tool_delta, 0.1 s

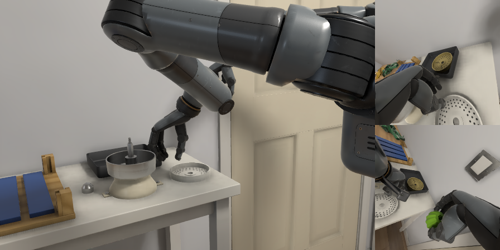R 90 157 1045, 0 100 0, -89 0 45, 42, tips 17 18 124, 26 76 125, 6 76 124, -14 43 56. L -55 290 914, 1 100 0, 96 -1 -29, 22, tips 17 -28 124, 25 -66 124, 6 -66 125, -14 -67 121. Base. Camera 344, -1 22 97, 100 4 0

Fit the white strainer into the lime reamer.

R500500500500500500485t502519497i499492498m500492498r500500500 L501499520500500500494t500496500i500503500m500504500r500504500 B500500500
